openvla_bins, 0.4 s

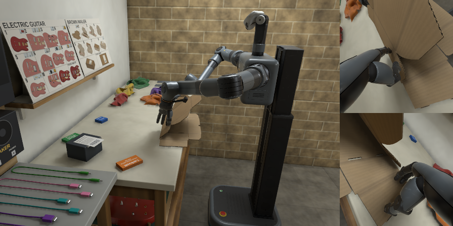R 47 -32 1744, -3 93 37, -92 12 -37, 68, tips 19 5 123, 27 89 125, 6 91 125, -16 89 121. L -25 76 1337, -15 99 -4, 11 -3 -99, 58, tips 36 -70 100, 33 -137 102, 6 -153 101, -22 -144 97. Base. Camera 1465, 2 -93 -37

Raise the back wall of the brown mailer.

128 128 128 128 128 128 181 126 128 129 128 128 128 128 126 128 128 128 128 134 125 130 100 129 136 163 127 128 128 129 122 121 128 128 128 128 128 128 128 128 128
